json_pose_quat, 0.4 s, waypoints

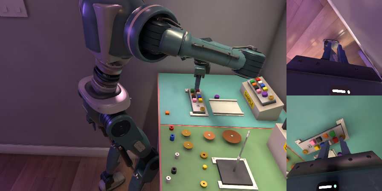R 379 -147 868, 0 0 -100, 72 69 0, 34. L -7 319 404, -3 -1 -100, 100 1 -3, 21. Base. Camera -357 -784 1454, 45 69 -57, 84 -54 1
{"right": {"position": [0.379, -0.147, 0.868], "rotation": [0.000, -0.393, -0.919, -0.001], "gripper": 0.034}, "left": {"position": [-0.007, 0.319, 0.404], "rotation": [0.004, -0.704, -0.710, 0.014], "gripper": 0.021}, "base": [0.000, 0.000, 0.000]}

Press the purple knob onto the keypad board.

{"right": {"position": [0.408, -0.174, 0.869], "rotation": [0.001, -0.588, -0.809, -0.001]}, "left": {"position": [-0.007, 0.320, 0.404]}}
